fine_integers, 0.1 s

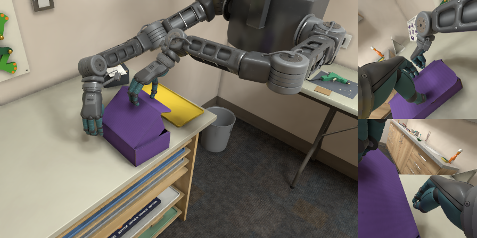R 733 -118 885, 0 13 -99, 67 74 9, 0, tips 14 42 123, 21 51 126, 4 49 124, -13 51 122. L 575 -81 984, 10 -2 -99, -99 13 -10, 59, tips 15 -10 124, 21 -84 125, 4 -84 125, -12 -85 121. Base. Camera 1106 613 1577, -57 -55 -61, -73 67 8
73330,-11794,88538,-11043,-28873,-1830,0,1430,4158,12322,2146,5114,12563,352,4938,12449,-1269,5120,12201,57533,-8140,98439,-20305,23120,-1279,5914,1524,-991,12422,2080,-8371,12511,396,-8440,12507,-1247,-8480,12148,0,0,0

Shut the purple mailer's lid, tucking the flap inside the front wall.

72988,-11506,88547,-10789,-28955,-1825,31,1521,4432,12271,2110,4857,12471,355,4917,12437,-1269,5113,12202,57366,-8038,98280,-20406,22937,-1291,5881,1507,-973,12453,2075,-8403,12502,402,-8464,12496,-1243,-8414,12146,1,-7,-3
